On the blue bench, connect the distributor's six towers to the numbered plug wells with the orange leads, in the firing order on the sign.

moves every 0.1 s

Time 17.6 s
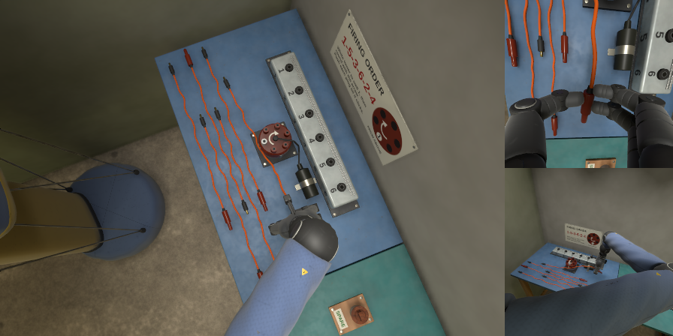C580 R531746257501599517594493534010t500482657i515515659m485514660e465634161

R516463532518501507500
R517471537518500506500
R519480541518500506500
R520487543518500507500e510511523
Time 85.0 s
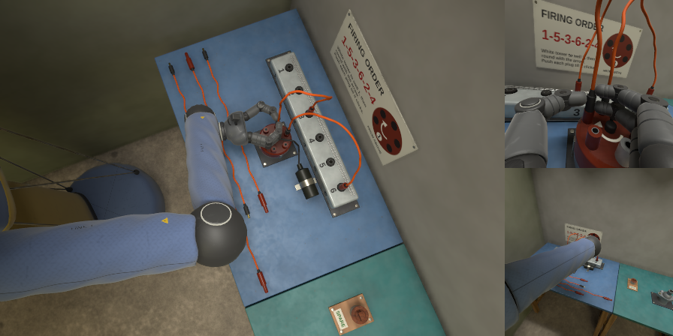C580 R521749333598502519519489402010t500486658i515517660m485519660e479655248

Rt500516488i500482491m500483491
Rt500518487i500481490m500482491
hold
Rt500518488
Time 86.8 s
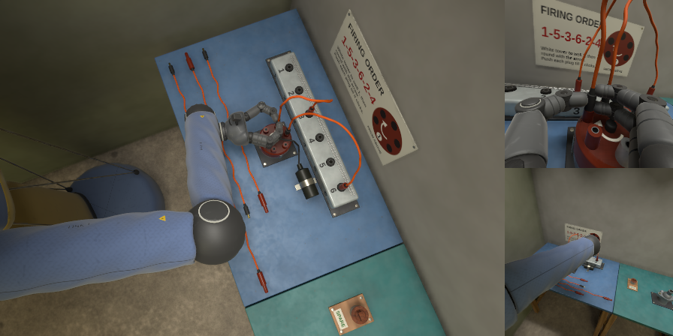C580 R521750333598504519519488403007t500488657i515517660m485518660e479654249

hold
hold
Rt500514490i500483491m500485492
Rt500503496i500493496m500494496
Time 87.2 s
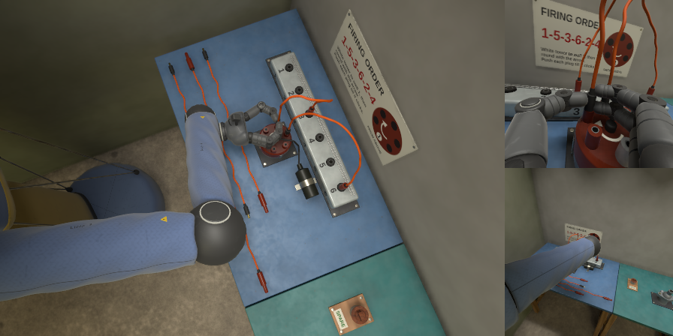C580 R521749333598503519519489402007t500487657i515517660m485517660e479655249

Rt500490501i500505499m500505499
Rt500485502i500510500m500509500
Rt500485503i500511501m500510501
Rt500492501m500508501
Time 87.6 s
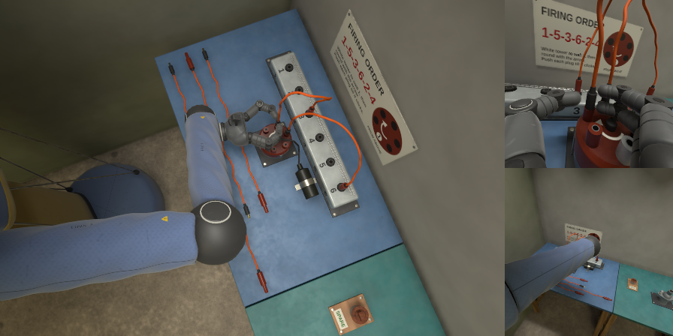C580 R521750333598503519519489403028t500474658i515525660m485525659e479655249

Rt500498500i500502500m500505501
Rm500503501
R495499499
R490498498
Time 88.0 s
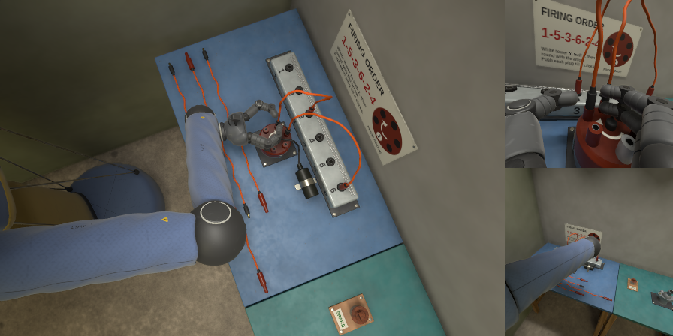C580 R521750333598503519519489402034t500472658i515527660m485529660e479656248

R483496497m500499500
R476493497m500498500
R470490495500500500500m500497499e499509482
R466486494501499502500e499508478
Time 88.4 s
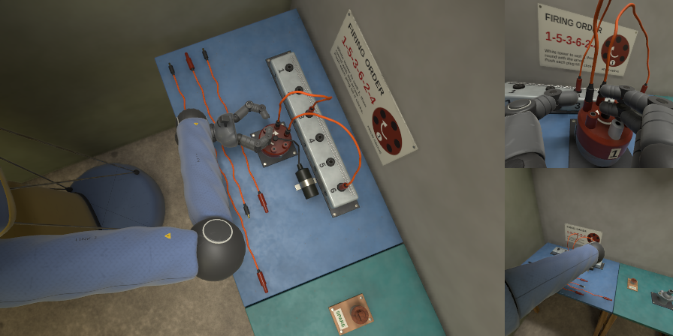C580 R511748331598504518518489402033t500472658i515527660m485528660e478661239

R470484495504498505500e500500478
R478486497507497510500e504487483
R484488500509497514500e507477487
R485490502510497515500e506473490
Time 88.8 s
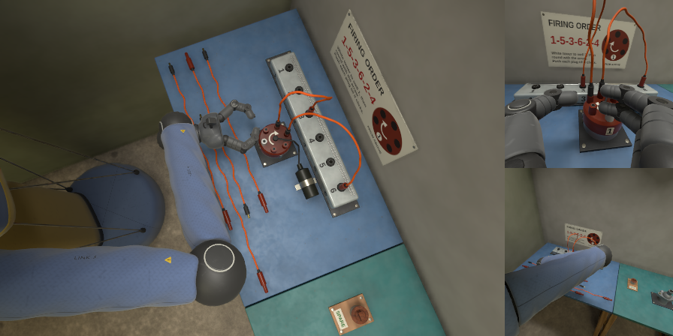C580 R501742329596516523523501403033t500472658i515527660m485527660e479658229

R485490504509498515500e506473491
R484490506508498516500e506472493
R484491508509498517500e505471497
R483492510508498517500e504470500
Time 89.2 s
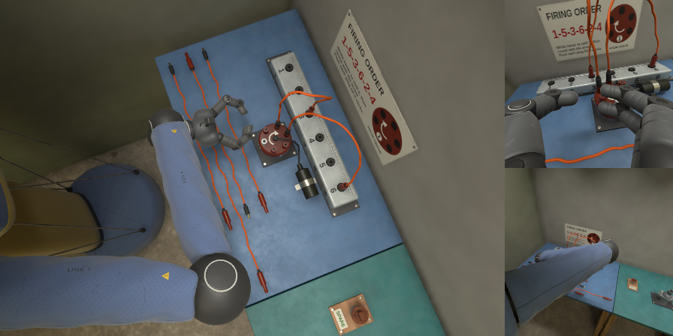C580 R495740332589535529523521405033t500472658i515527660m485527660e481649224

R483492513507499517500e504473497
R483493515507500517500
R481494518507501517500
R480493520507501517500e499502494
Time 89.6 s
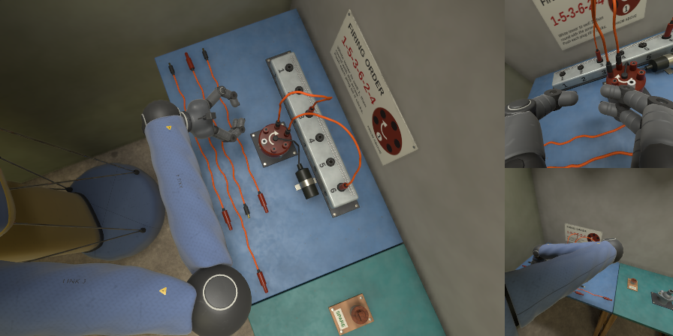C580 R488738338578553534515537408033t500472658i515527660m485527660e481648220

R480493521506502518500e502497503
R480492524506502517500e500498507
R479494525505504517500e500502513
R479495526504506517500
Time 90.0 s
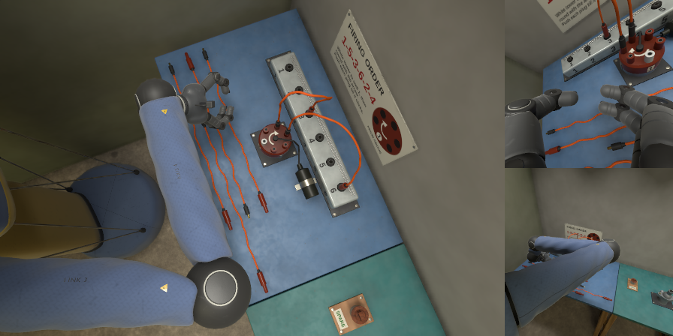C580 R479736348563568537500547412033t500472658i515527660m485527660e481649225

R478496527503507517500e502492528
R476498529503508516500e504477536
R477499530502510515500e504465544
R476500531501511515500e500464548
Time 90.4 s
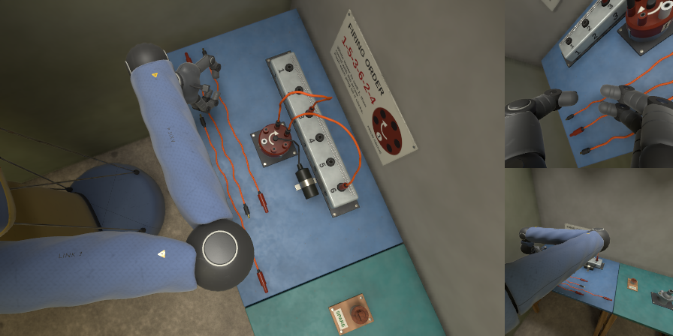C580 R470736360549580533477549416033t500472658i515527660m485527660e482639243

R476500532500512514500e498465549
R476502532500513514500e494471548
R477504531500513513500e491480544
R477506530500513512500e491486542
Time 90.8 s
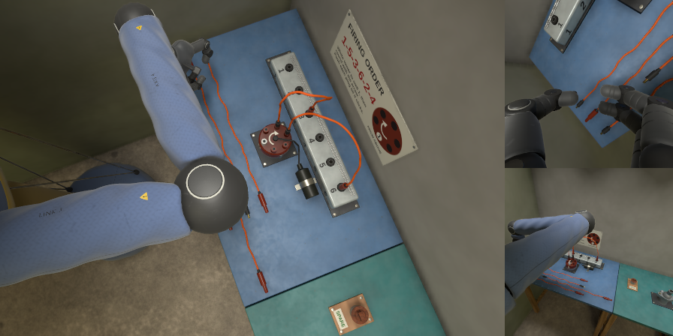C580 R459739374538589525451542424033t500472658i515527660m485527660e479626266

R478507530499514512500e489496539
R478510530499514512500
R479513530499514511500e487498537
R480518527499514511500e487502533
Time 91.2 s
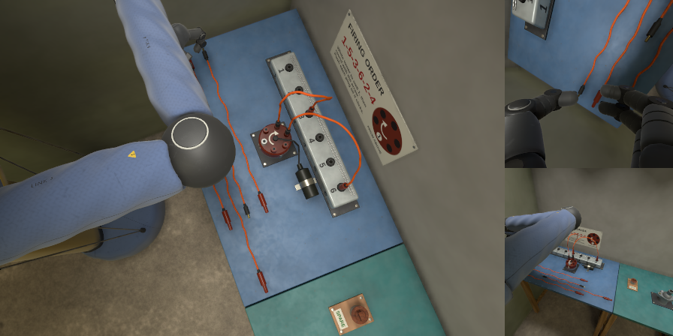C580 R450744387526595517429530437033t500472658i515527660m485527660e474625284

R482517526499513512500
R484522522498513513500
R487524520498512513500
R489526517498511513500
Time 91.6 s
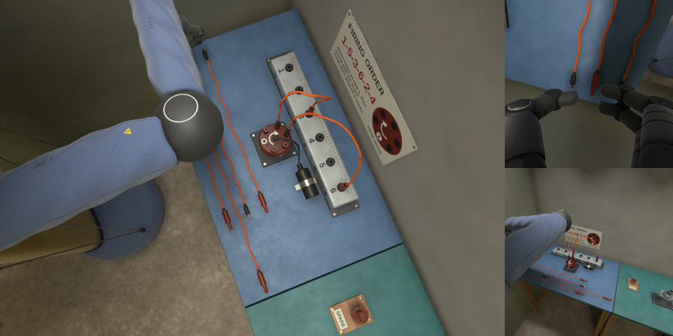C580 R443754397510599510413513452033t500472658i515527660m485527660e469635293

R490524514499509512500
R493521510499507509500
R495514506500504505500
R496506503
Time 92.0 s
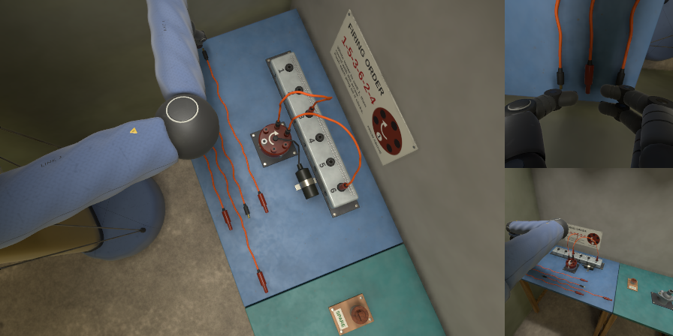C580 R440764402497600507408500462033t500472658i515527660m485527660e466645296

hold
hold
hold
R499499500
hold
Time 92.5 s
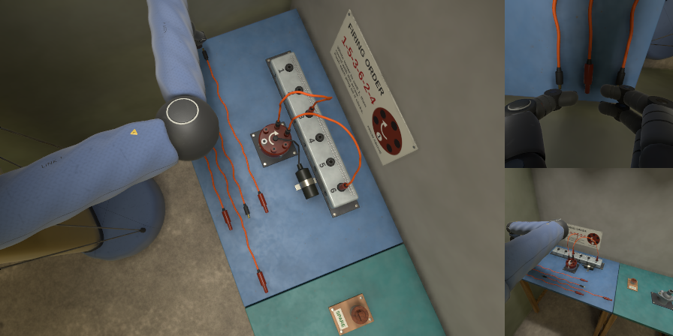C580 R440764402496600508408500462033t500472658i515527660m485527660e466645295

R500499500
hold
hold
hold
R502508493
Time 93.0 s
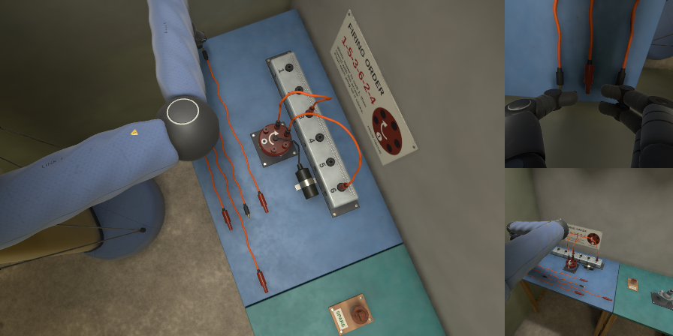C580 R440764402496600508408500462033t500472658i515527660m485527660e466645295

R505517487
R506520485
R505519486
R502516492
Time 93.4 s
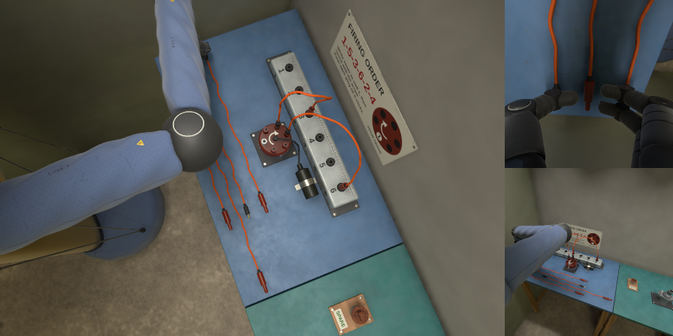C580 R443772396496600508408500462033t500472658i515527660m485527660e468650290

R499513498
R498510501
R498508501
R499506501
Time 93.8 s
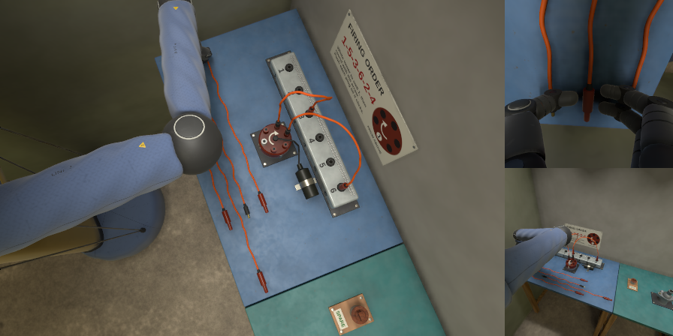C580 R443778395496600508408500462033t500472658i515527660m485527660e467653290

R499504501
hold
hold
Ri500500501
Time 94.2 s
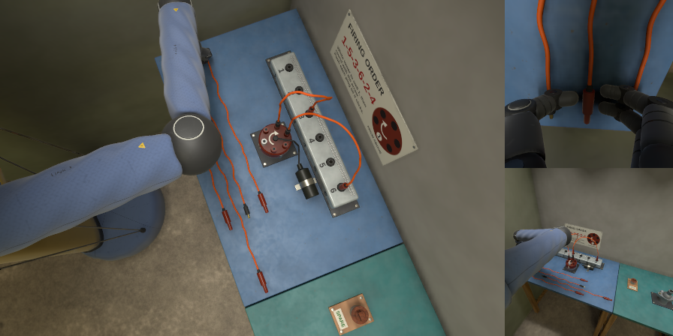C580 R443778395497600508408500462032t500472658i515526659m485527660e467654290

Rt500503501i500497501m500496501
Rt500504501i500496501
Rt500504500i500496501m500495500
Rt500504500i500496501m500494500
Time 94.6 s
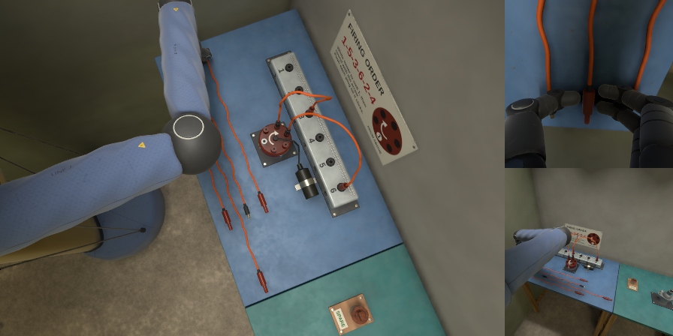C580 R443779395497600508408500462025t500476659i515523659m485523660e467654291

Ri500496501m500494500
Rt500503500i500496501m500495500
Rt500503500i500496501m500495500
R499500500t500504500i500496501m500498500
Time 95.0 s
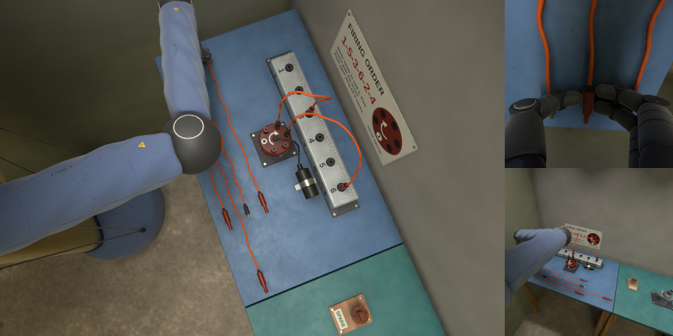C580 R443779395496600508408500462016t500479659i515519659m485517661e467654291

Rt500498500i500496501m500500499
Rt500503497i500498499m500496497
Rt500511493i500492496m500489494
Rt500520489i500487493m500484492
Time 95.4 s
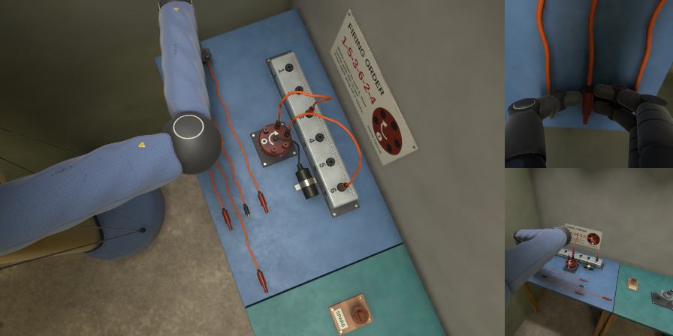C580 R443779395497600508408500462014t500480658i515516659m485515659e467654291

R499498500t500520488i500485492m500484491
R499492500t500520488i500484492m500483491e501494502
R499485500
R501477499500499498500
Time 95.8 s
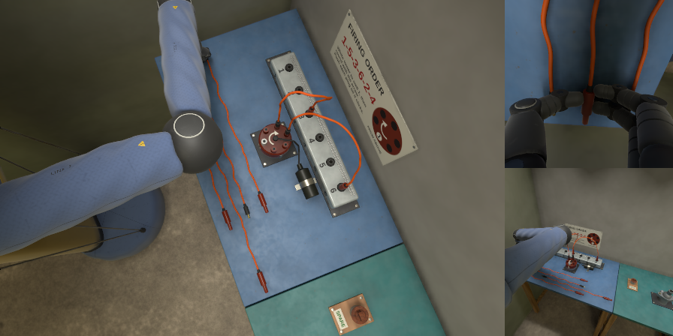C580 R443776395497600508408500462012t500482657i515516659m485515659e468651290

R502471498499497495500
R504466498498494491500
R507464496497491487500
R510464495497489486500e498459514
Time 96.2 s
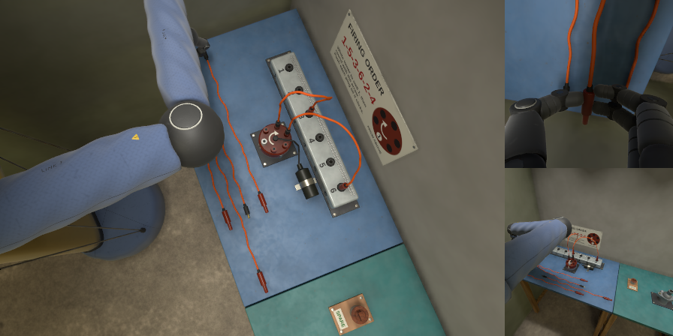C580 R446762394509599507412511454012t500482658i515516659m485515659e469639292

R511465495496489486500e495448518
R514467493496488487500e494450517
R515470492495487488500
R517472491495487488500e494465509
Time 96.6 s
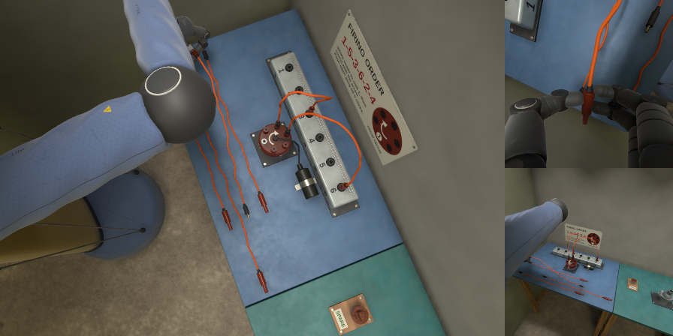C580 R453748391527596505426524437011t500482658i515516659m485515659e467619297

R519473492495487488500e490456512
R520477491495487488500e490460510
R520480490495487488500
R523483489495487488500
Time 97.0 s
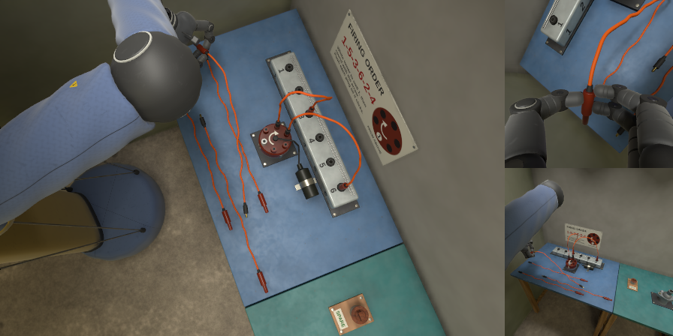C580 R463738387543590506445531422011t500482658i515516659m485515659e464602300

R525486487495486489500
R527490486496486489500e504492490
R527491487496487488500e507498486
R527493487496487488500e507498486
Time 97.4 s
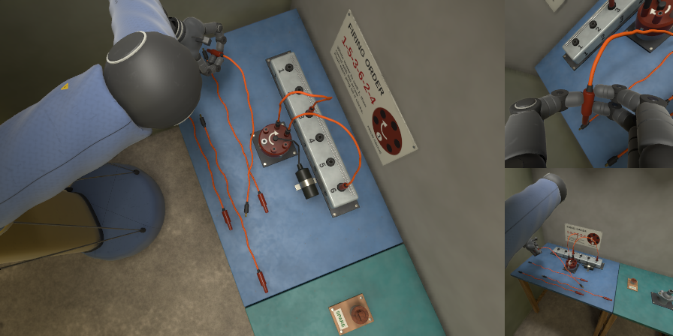C580 R476733381556582511468533411011t500482658i515516659m485515659e465597295

R528494486496487488500e506494486
R528494486496487488500e509499481
R529493487497487487500t500519489i500483491m500483492e515511472
R530491486497487487500e517514467
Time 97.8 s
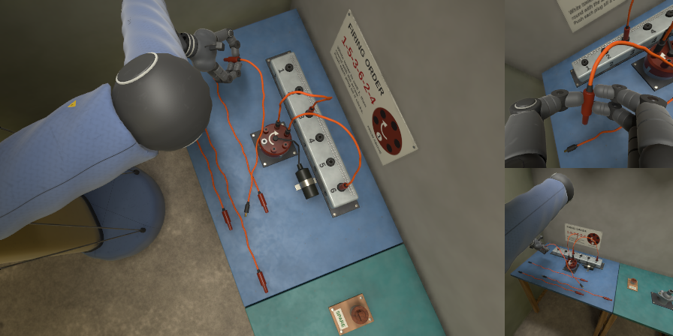C580 R489730375567572519493531405011t500482658i515516659m485515659e470596287

R531490485497488486500e518517462
R532490485497489485500e519523456
R533490486497490485500e518525454
R535493487498491484500e515522458
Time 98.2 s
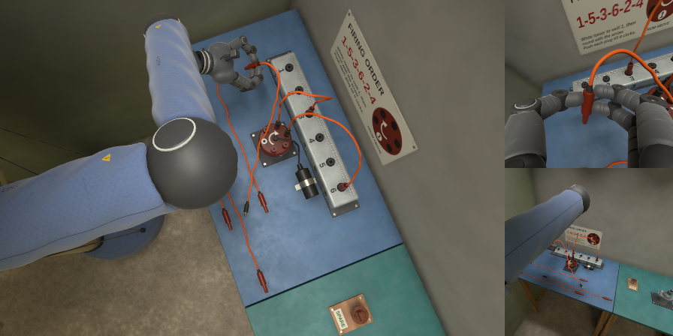C580 R505726368577558528516525404011t500482658i515516659m485515660e477604269

R537497489498492483500e512521461
R537505492497495482500e506519478
R536512494497497482500e501512500
R533519498498500482500e497517517
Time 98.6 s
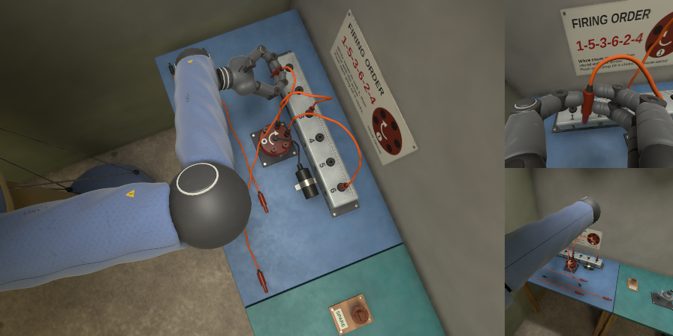C580 R522728364587538532528514405011t500482658i515516659m485515660e481613259

R530524501498503482500e494528531
R525525504497505483500e492538535
R520525505497507484500e490548533
R517524504498506488500e490544526
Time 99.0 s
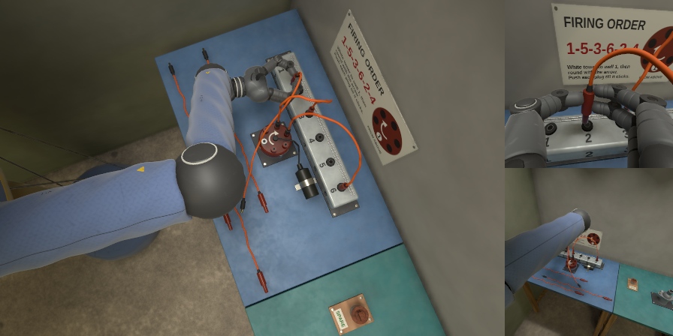C580 R536738365596516523523502403011t500482658i515516659m485515660e478630270

R513521504498504492500e489532524
R510516503499503496500
R506510504
R502506502
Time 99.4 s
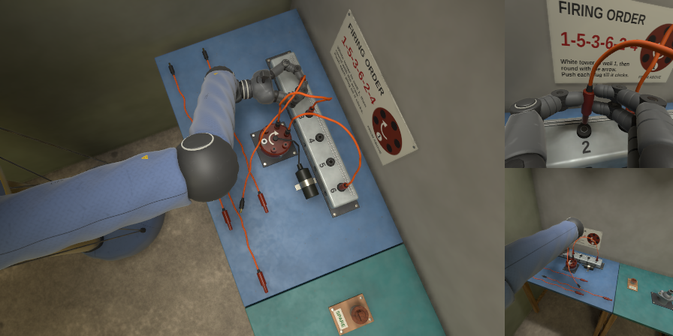C580 R541746365598509518519499402011t500482658i515516659m485515660e475640277

hold
hold
R498499500
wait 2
R498498501
hold
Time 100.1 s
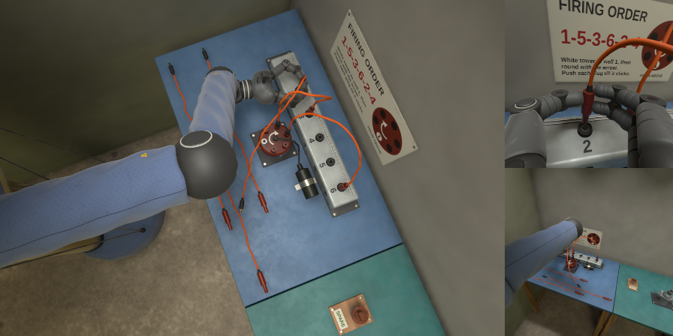C580 R541747366598509519519499402011t500482658i515516659m485515660e475640277

hold
R498498500
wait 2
R496501500497500498500
R493503500495500497500
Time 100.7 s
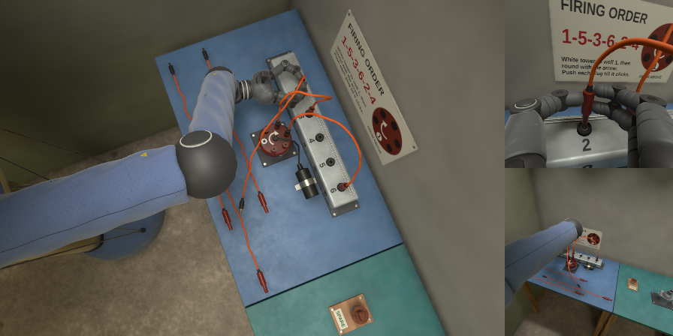C580 R540747366598508519519496402011t500482658i515516659m485515660e475640278

R495504501
R499504500499500499500
R501504500
R502505500
